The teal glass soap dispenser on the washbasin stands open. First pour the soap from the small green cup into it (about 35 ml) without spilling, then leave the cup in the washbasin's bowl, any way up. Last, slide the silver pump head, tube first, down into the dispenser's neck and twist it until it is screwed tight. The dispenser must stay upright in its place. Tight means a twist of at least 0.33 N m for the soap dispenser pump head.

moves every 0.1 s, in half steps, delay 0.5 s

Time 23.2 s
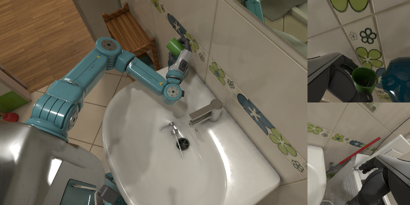C561 R493617233500600500596500472096t515488623i521606624m504606625e447583172 L501666401471525593428558462048t515488624i521424626m505425625e437642379

hold
hold
hold
hold
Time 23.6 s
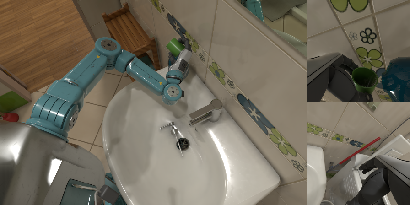C561 R493617233500600500596500472096t515488623i521606624m504606625e447583172 L501666401471525593428558462048t515488624i521424626m505425625e437642379

L498498502495500494500e488512499
L496498504489500487500e476524498
L491498507482500480500e464538495
L489496509476500474500e453552488
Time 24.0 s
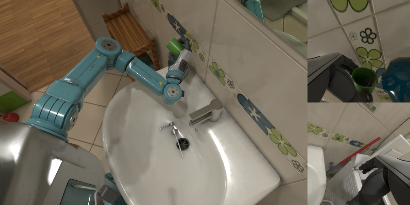C561 R493617233500600500596500472096t515488623i521606624m504606625e447583172 L501666401471525593428558462048t515488624i521424626m505425625e437642379

L485494511469500467500e446564479
L481490510465502465500e444568471
L472482504460508473500e440552477
L464476495458514480500e437534483
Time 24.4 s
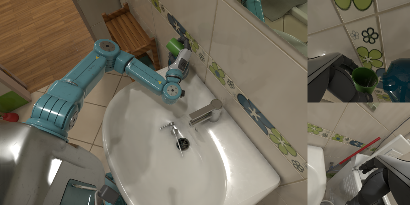C561 R493617233500600500596500472096t515488623i521606624m504606625e447583172 L501666401473530591431560460048t515488624i521424626m505425625e435645379

L460482479457520488500e439526483
L461496463458524494500
L471526445460526499500
L481556434462524499500
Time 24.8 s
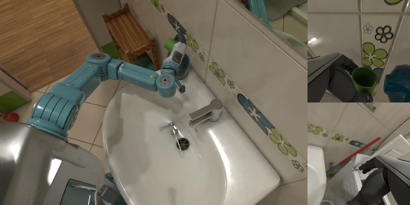C561 R493617233500600500596500472096t515488623i521606624m504606625e447583172 L498666403483554582444563446048t515488624i521424626m505425625e424657375

L488574429464522499500e453532462
L490580427464522499500e451528462
L490580427464522499500e451526460
L490578427466522499500e451524458
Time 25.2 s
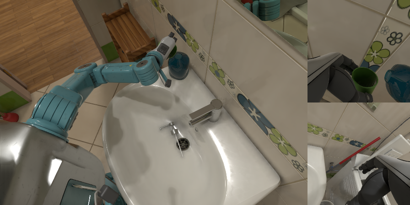C561 R493617233500600500596500472096t515488623i521606624m504606625e447584172 L491663398499579562442550436048t515488624i521424626m505425625e411664370

L492578427466522499500e451518458
L492580429464522499500e453512460
L492578427462522497500e457508462
L494576425464522497500e460498477
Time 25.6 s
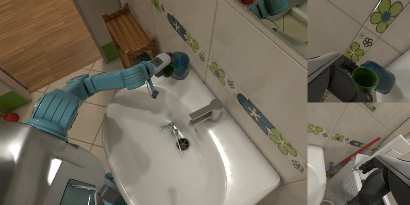C561 R493617233500600500596500472096t515488623i521606624m504606625e447583172 L488678382509592537431533436048t515488624i521424626m505425625e401671362

L498574424464522497500e469494485
L501574422462520497500e479498486
L503570418462520495500
L507564414462520495500
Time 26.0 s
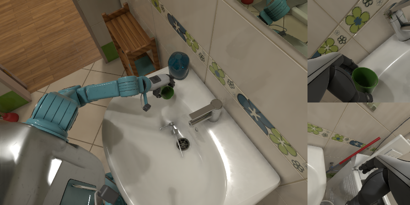C561 R493617233500600500596500472096t515488623i521606624m504606625e447583172 L487695365514598511421518441048t515488624i521424626m505425625e391675353

L514554411462520493500
L522546408463518491500
L530532404463516489500
L538518403465512489500
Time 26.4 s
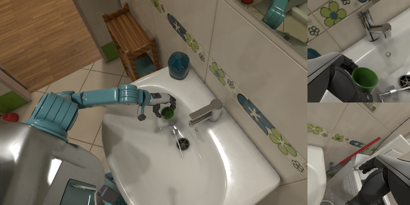C561 R493617233500600500596500472096t515488623i521606624m504606625e447583172 L486711348516597482413505452048t515488624i521424626m505425625e385675348

L544508403467510487500
L546508406469508487500
L539526423473506490500
L527546444481504492500
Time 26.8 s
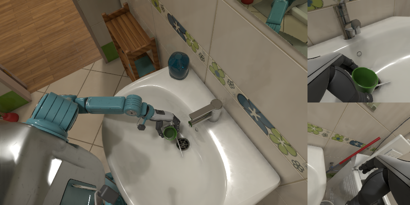C561 R493617233500600500596500472096t515488623i521606624m504606625e447583172 L489723327516587454407499464048t515488624i521424626m505425625e386678346

L514552471490502495500
L505546492
L500534502
L500524502
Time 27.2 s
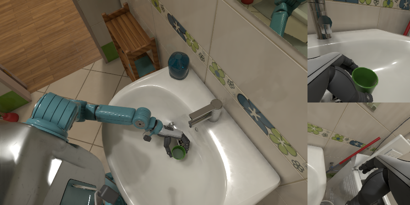C561 R493617233500600500596500472096t515488623i521606624m504606625e447583172 L499725306519572433404500472048t515488624i521424626m505425625e395683342

hold
hold
hold
hold
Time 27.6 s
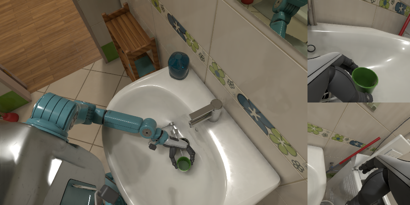C561 R493617233500600500596500472096t515488623i521606624m504606625e447583172 L503735298520564426403501474048t515488624i521424626m505425625e401686342

hold
hold
hold
hold
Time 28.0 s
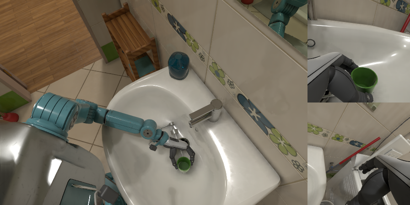C561 R493617233500600500596500472096t515488623i521606624m504606625e447583172 L503738298521564426403501474048t516488624i521424625m505425626e402685343

Lt499477496m500509497
hold
hold
hold
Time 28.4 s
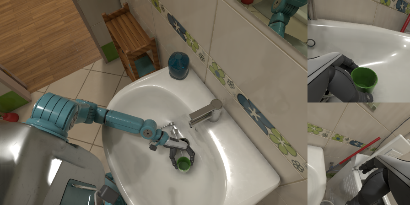C561 R493617233500600500596500472096t515488623i521606624m504606625e447583172 L503738298520564426403501474048t516488624i521424625m505425626e402685343

hold
hold
hold
hold
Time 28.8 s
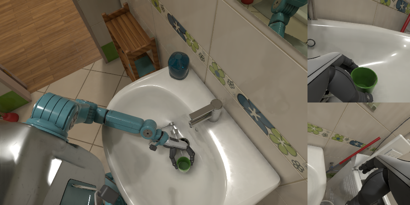C561 R493617233500600500596500472096t515488623i521606624m504606625e447583172 L502738298520564426403501474048t516488624i521424625m505425625e402685343

hold
Lt500483498i500511498m500507498
Lt500494500i500504500m500502500
Lt500501500i500499500m500499500
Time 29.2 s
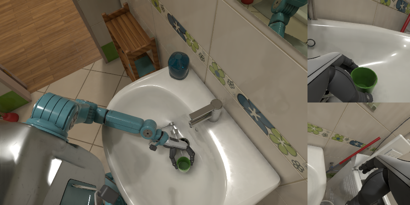C561 R493617233500600500596500472096t515488623i521606624m504606625e447583172 L502738298520564426403501474048t516488624i521424625m505425625e402685343

Lt500501500i500499500m500499500
Lt500501500i500498500m500498500
Lt500502500i500498500m500498500
L500500500t500505500i500493500m500493500
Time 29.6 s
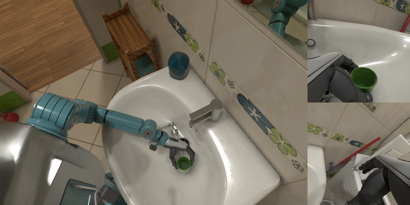C561 R493617233500600500596500472096t515488623i521606624m504606625e447583172 L502738298520564426403501474048t516488624i521424625m505425625e402685343

Lt499508500i500490500m500489500
Lt499505500
Lt499501500
Lt500498500
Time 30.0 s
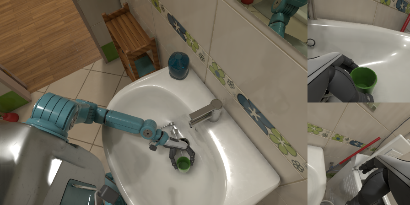C561 R493617233500600500596500472096t515488623i521606624m504606625e447583172 L502738298520565426403501474053t516490624i521422626m504423626e402685343

hold
hold
L497486508
L494468518
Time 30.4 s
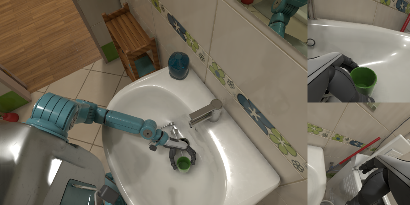C561 R493617233500600500596500472096t515488623i521606624m504606625e447583172 L502738298520565426403501474068t515497625i521413626m504413626e402685343

L491448531502500498500
L488438547506500499500t500498500i500501500m500503500
L480450571516498499500t500495500i500504500m500505500
L472470590528496498500
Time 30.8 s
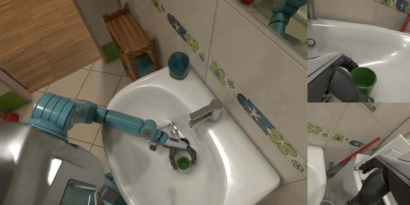C561 R493617233500600500596500472096t515488623i521606624m504606625e447583172 L502738298520565426403501474068t515495625i521412626m504412626e402685343

L469490600538496497500t500496500i500503500m500503500
L469502600542496498500t500499500i500499500
L472506592540496497500t500495500i500503500m500503499
L475506580534496497500t500499500i500501500m500501500
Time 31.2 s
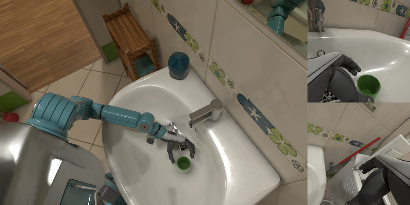C561 R493617233500600500596500472096t515488623i521606624m504606625e447583172 L501728305521566428403502474068t515495625i521412626m504412626e398682347

L481504561526496498500t500497500i500502500m500502500
L486504541518498500500t500501500i500501500m500499500
L494502522
hold
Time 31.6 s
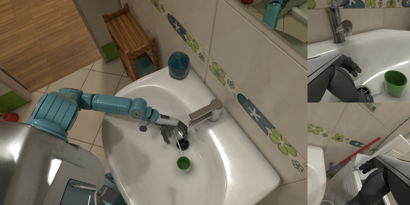C561 R493617233500600500596500472096t515488623i521606624m504606625e447583172 L494725326524582448404510473059t515490625i521415626m504417626e389675353

hold
hold
hold
L502516496t500498500i500502500m500502500
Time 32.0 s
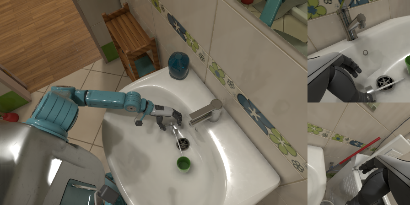C561 R493617233500600500596500472096t515488623i521606624m504606625e447583172 L490727340526590466405517473055t515488625i521417626m504419626e384671353

L505532492t500496500m500501500
L507544491t500498500m500502500
L509548489t500496500i500502500m500502500
L509542491t500501500i500501500m500501500
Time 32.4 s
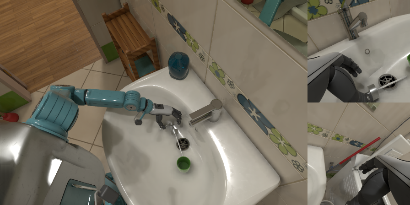C561 R493617233500600500596500472096t515488623i521606624m504606625e447583172 L490727341526591467405517473056t515489625i521417626m504417625e384671354

L509532491
L507526491
L505522490
L502514496
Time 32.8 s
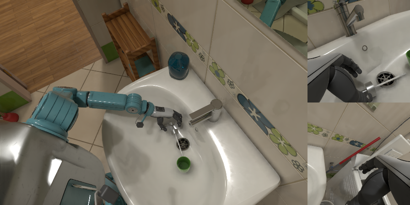C561 R493617233500600500596500472096t515488623i521606624m504606625e447583172 L491733340526591466405517473052t515486625i521419626m504419625e386673352

hold
hold
Lt500497500i500503500m500503500
Lt500495500i500505500m500505500
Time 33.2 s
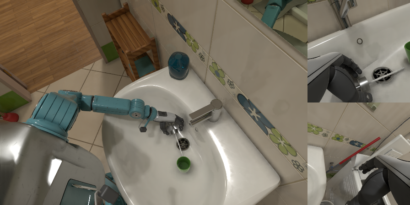C561 R493617233500600500596500472096t515488623i521606624m504606625e447583172 L493740338526591466405517473052t515486625i521420626m504420625e389677350

Li500505500m500505500
Lt500496500i500506500m500505500
Lt500496500i500506500m500505500
Lt500496500i500506500m500505500
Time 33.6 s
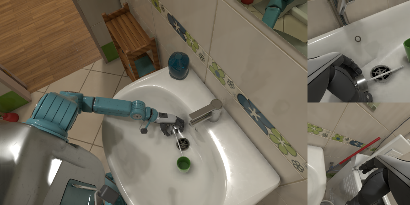C561 R493617233500600500596500472096t515488623i521606624m504606625e447583172 L493742337526591466405517473052t515487625i521420626m504420625e390677350

Lt500496500i500507500m500505500
Lt500499500i500502500m500505500
Li500503500m500501500
Lt500488498i500509498m500503499
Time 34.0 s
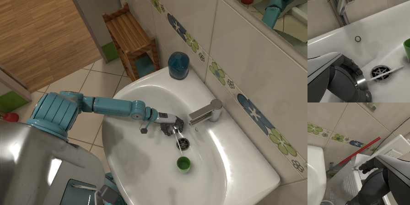C561 R493617233500600500596500472096t515488623i521606624m504606625e447583172 L493742337526591466405517473042t515482625i521425626m505425625e390677350

Lt501476494i499515495m500506497
Lt502469490i499520493m500509496
hold
Li499521493m500510497
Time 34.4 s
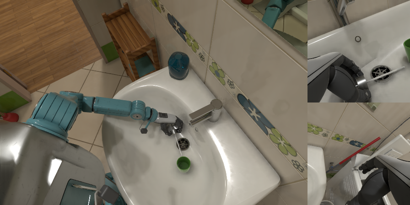C561 R493617233500600500596500472096t515488623i521606624m504606625e447583172 L493742337526591466405517473034t515480625i521431626m505430626e390677350

hold
hold
hold
hold
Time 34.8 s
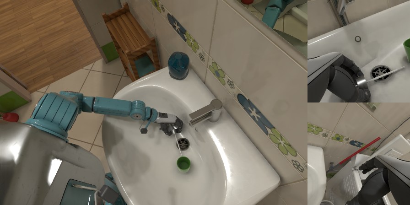C561 R493617233500600500596500472096t515488623i521606624m504606625e447583172 L493742337526591466405517473031t515478624i521432626m504431625e390677350

hold
hold
hold
hold
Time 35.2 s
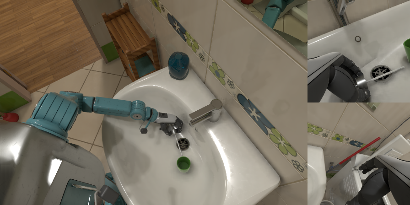C561 R493617233500600500596500472096t515488623i521606624m504606625e447583172 L493742337526591466405517473031t515478624i520432626m504431625e390677350

L500486502
L497466508
L497444512
L497426516502500502500
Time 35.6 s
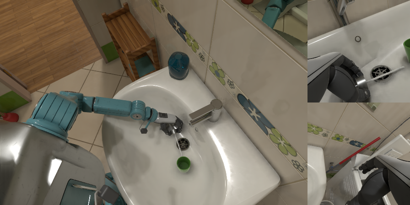C561 R493617233500600500596500472096t515488623i521606624m504606625e447583172 L493742337526591466405517473031t515478624i520432626m504431625e390677350

L504410520507504509500e496480524
L510400521513508517500
L518394522516512527500
L524396522519514534500
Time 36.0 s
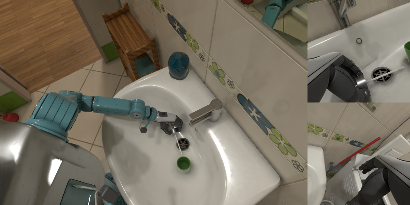C561 R493617233500600500596500472096t515488623i521606624m504606625e447583172 L493739338526591467405517473031t515478624i520432626m504432625e389676350

L530398521523516536500
L533400519525516538500
L530400521525516540500
L530402521525516542500
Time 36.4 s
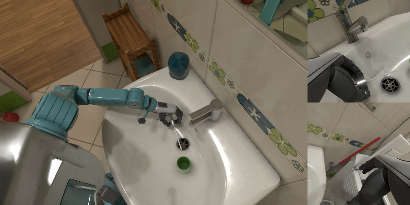C561 R493617233500600500596500472096t515488623i521606624m504606625e447584172 L493720342519594470404512477031t515478624i520432626m504432625e388672356

L530402521525518542500
L531404519525516540500
L527412516523514536500
L523424514520514530500
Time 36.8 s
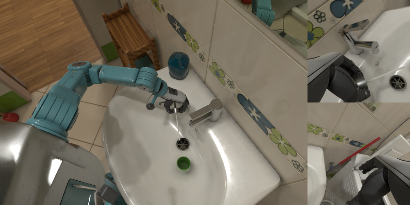C561 R493617233500600500596500472096t515488623i521606624m504606625e447584172 L498699347491599485401490488031t515478624i520432626m504432625e409659374

L517442511514510521500
L511462507511506515500
L506482504
L502494502502502502500
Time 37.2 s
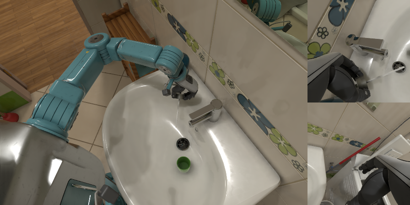C561 R493617233500600500596500472096t515488623i521606624m504606625e447584172 L503678352461592505408461495031t515478624i520432626m504432625e435635382

hold
hold
hold
L502500500502500498500
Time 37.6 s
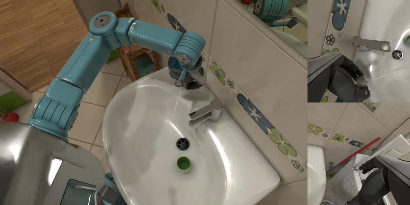C561 R493617233500600500596500472096t515488623i521606624m504606625e447584172 L506665355446582518416446496031t515478624i520432626m504432625e447615379

L502498502504500496500
L504496504510500495500
L505492508517498493500
Re500500500 L507488515521498490500e500484498
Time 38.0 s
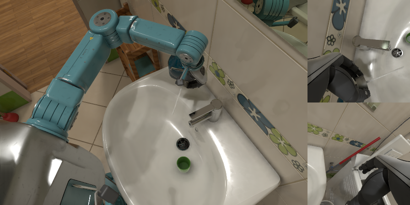C561 R493617233500600500596500472096t515488623i521606624m504606625e447584172 L506664356446582520416445496031t515478624i520432626m504432625e448614379

L506484523523498488500e494480499
L506478529527496486500e496482500
L503474532529494486500e494478499
L503472536531492487500e490464499
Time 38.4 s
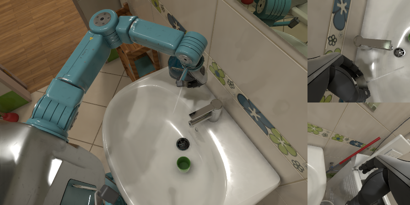C561 R493617233500600500596500472096t515488623i521606624m504606625e447584172 L507664356448582523415447494031t515478624i520432626m504432625e448614379

L498468542533492485500e486450497
L494460552535490485500e483436493
L486450567542486483500e477418486
L475442578546484484500e472414480
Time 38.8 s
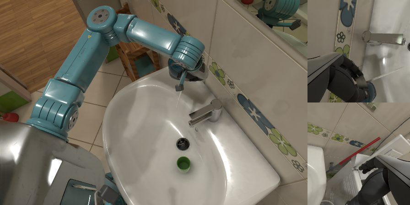C561 R493617233500600500596500472096t515488623i521606624m504606625e447583172 L508660361454581536411457484031t515478624i520432626m504432625e447611379

L467440582543482486500e465426481
L462444575539482489500
L463454563531486493500
L470468546522490496500
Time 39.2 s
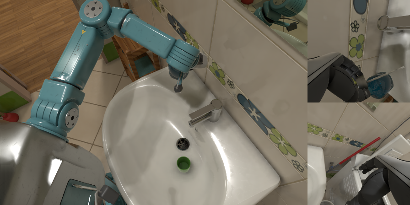C561 R493617233500600500596500472096t515488623i521606624m504606625e447583172 L508653371459575552409472469031t515478624i520432626m504432625e445601378

L480480528514494497500
L489490513
L496498504502498500500
L500500500
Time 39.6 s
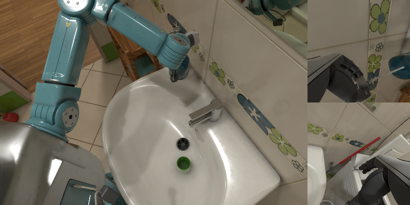C561 R493617233500600500596500472096t515488623i521606624m504606625e447584172 L501640388459560568412494452031t515478624i520432626m504432625e438585374

hold
hold
L511510507
L525522512
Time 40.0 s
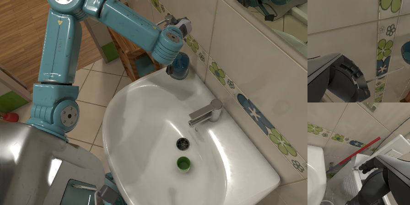C561 R493617233500600500596500472096t515488623i521606624m504606625e447584172 L496635395457553573415502448031t515478624i520432626m504432625e434582373

L535536517500500502500
L535544517502500502500
L521550510
L508558503
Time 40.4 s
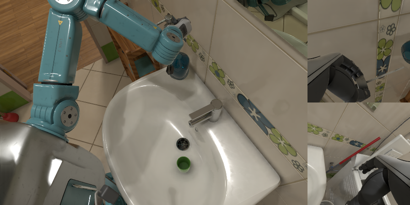C561 R493617233500600500596500472096t515488623i521606624m504606625e447584172 L496635395456553573415502447031t515478624i520432626m504432625e434582373

L500568500
L500578500
L500586500500502500500
L500586500
